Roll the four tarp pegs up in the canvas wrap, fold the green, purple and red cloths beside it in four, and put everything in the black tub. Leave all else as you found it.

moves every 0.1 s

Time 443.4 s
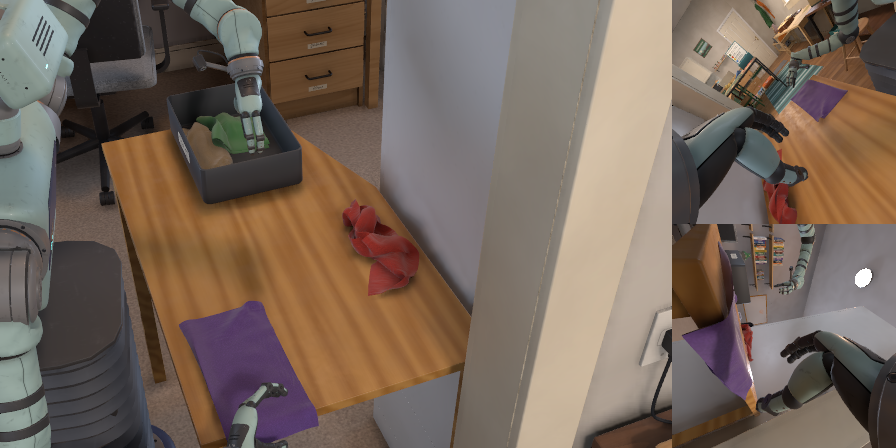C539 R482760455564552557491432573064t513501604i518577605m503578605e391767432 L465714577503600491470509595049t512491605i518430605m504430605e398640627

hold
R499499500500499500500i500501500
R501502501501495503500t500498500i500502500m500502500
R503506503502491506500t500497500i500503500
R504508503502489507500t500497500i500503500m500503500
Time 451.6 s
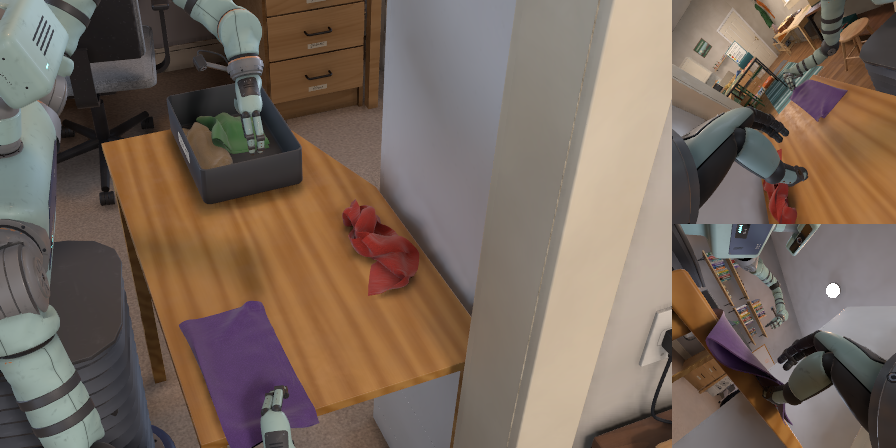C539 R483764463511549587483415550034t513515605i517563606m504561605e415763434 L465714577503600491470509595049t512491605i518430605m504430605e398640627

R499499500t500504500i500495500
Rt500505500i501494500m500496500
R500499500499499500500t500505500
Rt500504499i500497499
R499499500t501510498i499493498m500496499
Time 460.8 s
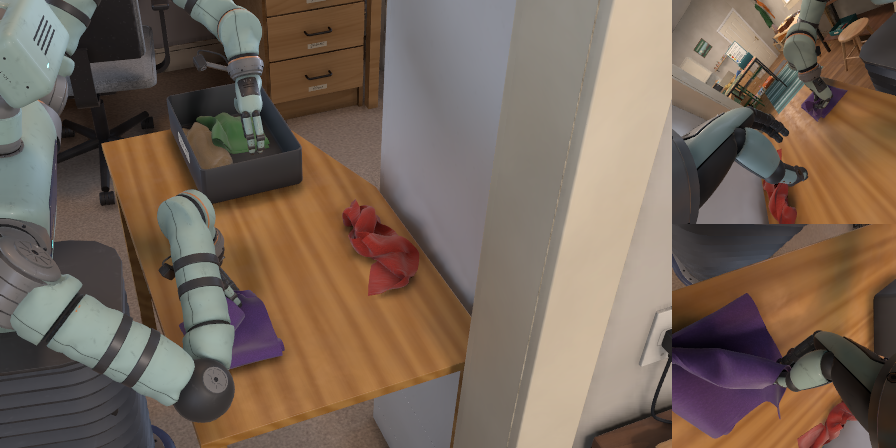C539 R460759519558573464473559576000t513533605i519543606m503540606e454739452 L465714578503600491470509595049t512491605i518430605m504430605e398640627

R498507503498500499500
R498506502498500499500
R498505501498500500500
R499502500499500500500
hold
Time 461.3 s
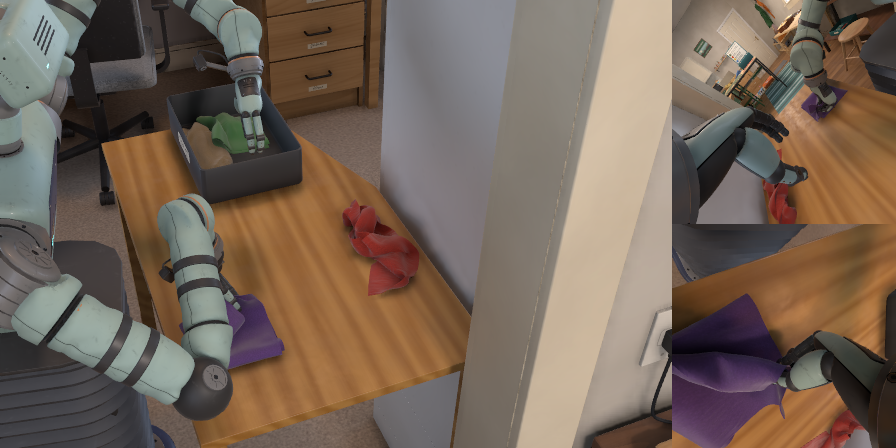C539 R460763520558572461473562574000t513534605i519543606m503540606e454740454 L465714578503600491470509595049t512491605i518430605m504430605e398640627

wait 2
Rt502523490
Rt501517493i498489495m501496497
Rt500506497i498498498m501503498
Rt499498499i498505500m500507499
Rt499496500m500507500
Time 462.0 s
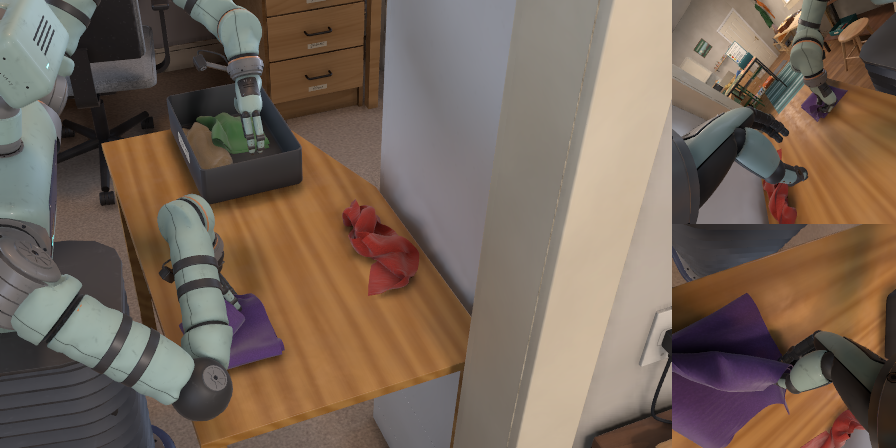C539 R460763520558572462473561574000t513534604i518545606m503544605e454740454 L465714578503600491470509595049t512491605i518430605m504430605e398640627

Ri499504499m500506500
Rt500496500i500503499
R499498500t500497500i500504500m500503500
Rt500497500
R499497501t500496500i500504500m500504500
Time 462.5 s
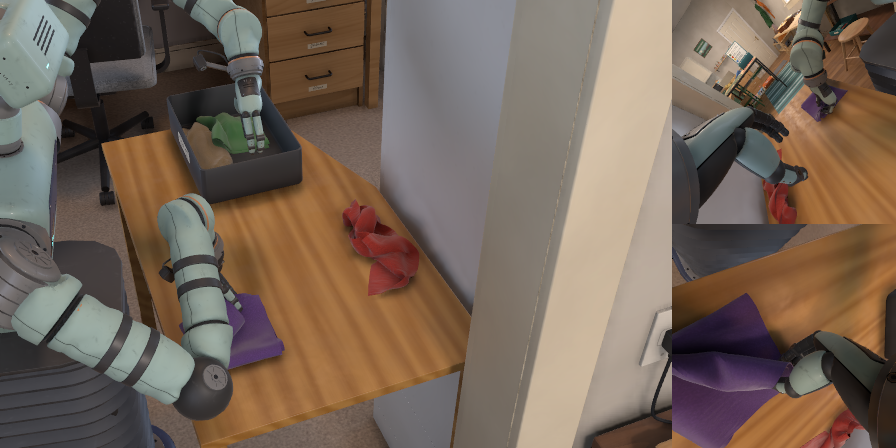C539 R460763520558572462473561574010t512528604i518551605m503551605e454740454 L465714578503600491470509595049t512491605i518430605m504430605e398640627

Ri500503500m500503500
R499497501t500495500i500504500m500505500
R498497501t500497500m500503500
R498496501t500495500i500505500m500505500
R499496501t500497500i500503500m500502500
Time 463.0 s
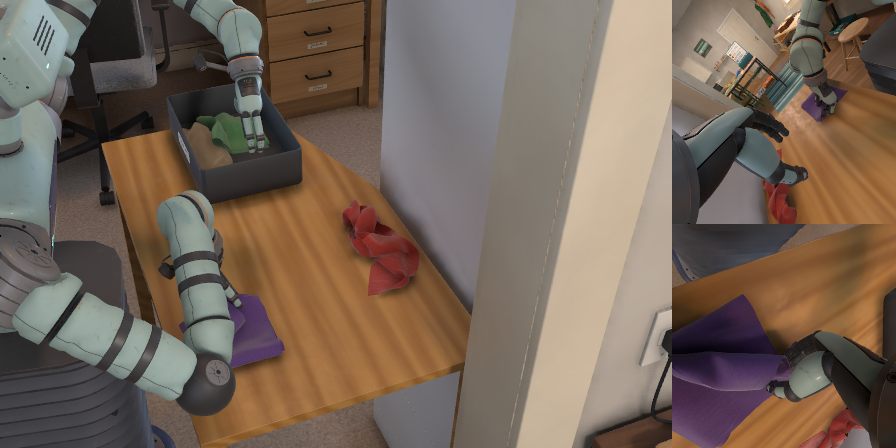C539 R459762521558571462474562574022t512522604i518557605m503557605e455739455 L465714578503600491470509595049t512491605i518430605m504430605e398640627

R498495503501500500500t500496500i500504500m500503500
R497494506502500501500m500502500
R497493509503500501500t501497500i500502500m500503500
R497492511503500501500t501497500i500502500m500503500e499502510
R497490511503500501500i500502500
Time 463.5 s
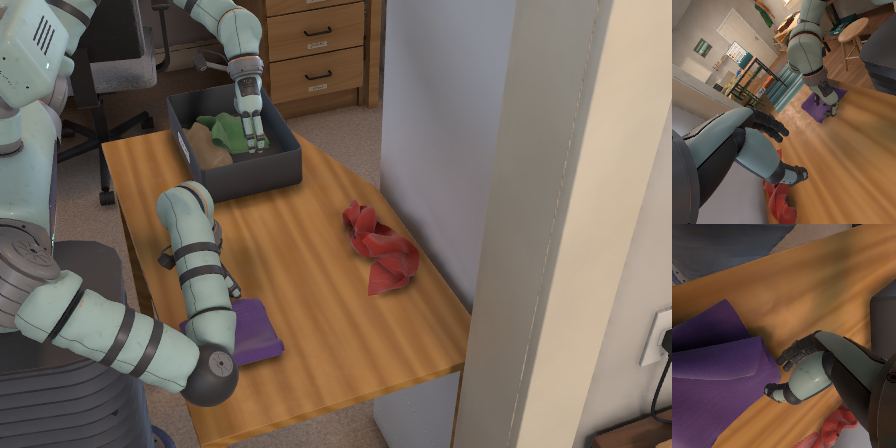C539 R458759526557574465472558577030t513518604i518561605m503561605e456738458 L465714578503600491470509595049t512491605i518430605m504430605e398640627

R496489510504500501500t500497500i500503500m500502500
R497488508506500502500t500498500
R498486506507500503500t500497500i500502500m500502500
R499483504508500503500t500498500m500502500
R499480504509500503500t500497500i500502500m500503500
